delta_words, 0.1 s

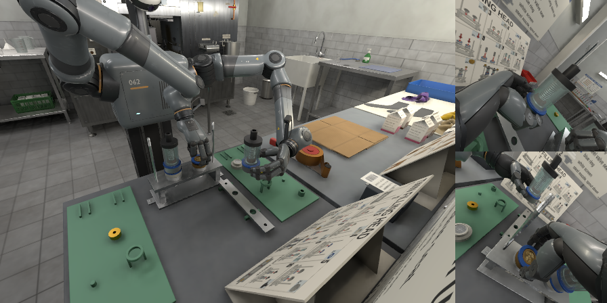R -83 409 590, 1 100 -1, 57 -1 -82, 50, tips 16 13 123, 27 79 125, 6 80 124, -13 41 59. L 90 371 500, -97 21 -15, -16 -1 99, 46, tips 17 -14 123, 26 -77 125, 6 -76 124, -14 -43 56. Base. Camera 527, 2 55 84, 100 -4 0

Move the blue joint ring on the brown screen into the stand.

R left 1 up 18 tipaway 0 close 15t500507499i500496500m500497499r500500499 L up 1 close 15t502481497i499511498m500508498r500501501
